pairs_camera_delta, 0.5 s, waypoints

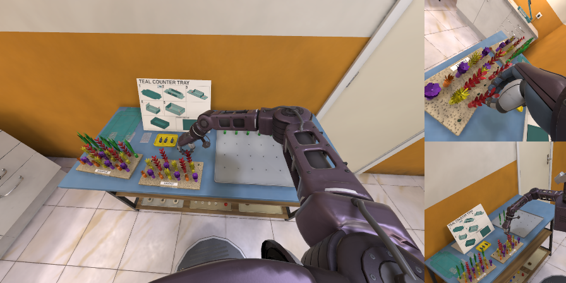R -111 48 637, 0 64 76, -100 1 -1, 13, tips 13 27 104, 20 51 105, 6 53 105, -9 36 47, -18 35 42. Base. Head -12 50. Camera 646, 0 -64 -77

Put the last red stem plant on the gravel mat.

position x=+2 y=-4 z=-2 grip=+15 thumb thumb_x=+0 thumb_y=-8 thumb_z=+0 index index_x=+0 index_y=+9 index_z=+0 middle middle_x=+0 middle_y=+8 middle_z=+0 ring ring_x=+1 ring_y=-2 ring_z=+2 little little_x=+0 little_y=-1 little_z=+2
